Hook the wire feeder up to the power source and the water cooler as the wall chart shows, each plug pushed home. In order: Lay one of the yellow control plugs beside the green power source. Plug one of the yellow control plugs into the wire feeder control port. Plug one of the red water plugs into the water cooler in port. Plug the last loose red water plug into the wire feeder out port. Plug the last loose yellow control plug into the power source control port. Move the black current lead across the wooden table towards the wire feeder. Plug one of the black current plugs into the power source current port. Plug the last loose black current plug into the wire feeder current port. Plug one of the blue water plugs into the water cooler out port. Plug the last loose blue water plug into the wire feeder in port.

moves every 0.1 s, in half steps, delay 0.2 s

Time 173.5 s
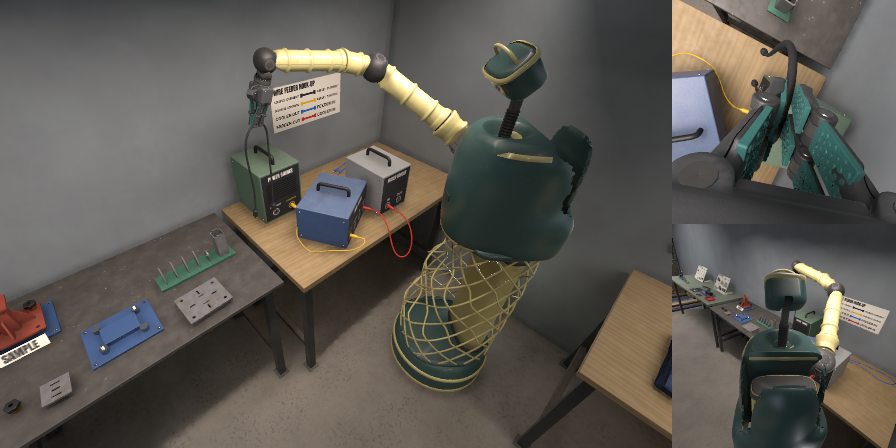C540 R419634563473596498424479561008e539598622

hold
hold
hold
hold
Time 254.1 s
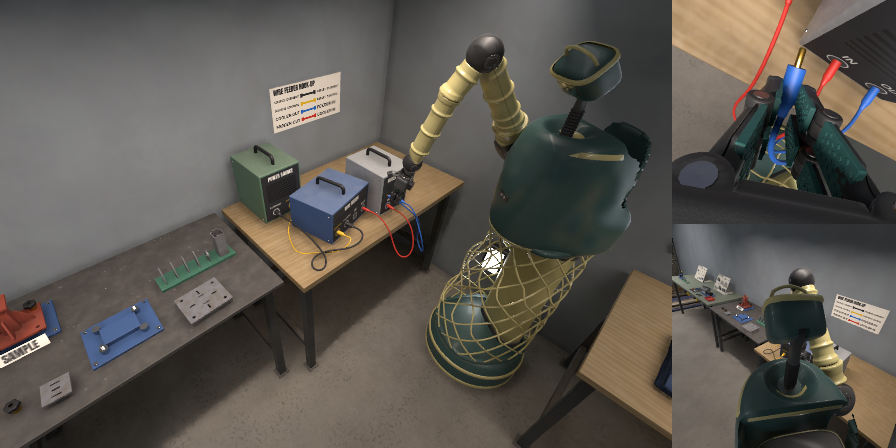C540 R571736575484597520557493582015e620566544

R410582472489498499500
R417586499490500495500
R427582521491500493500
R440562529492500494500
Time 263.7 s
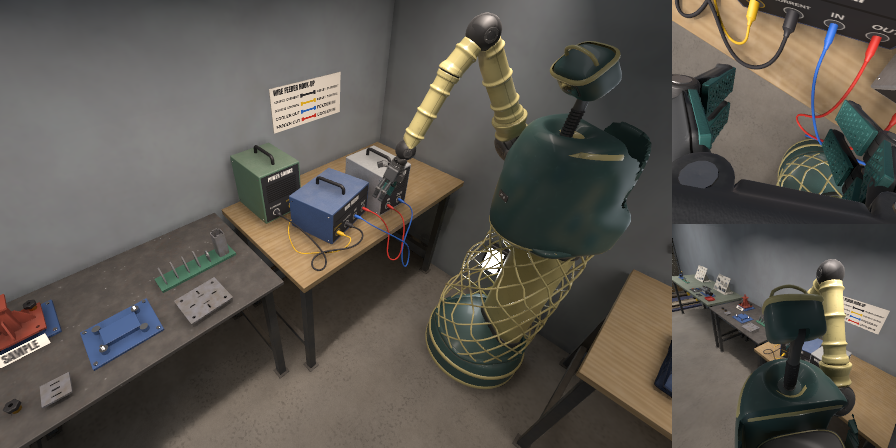C540 R553717559467594494552524582090e625555572

done
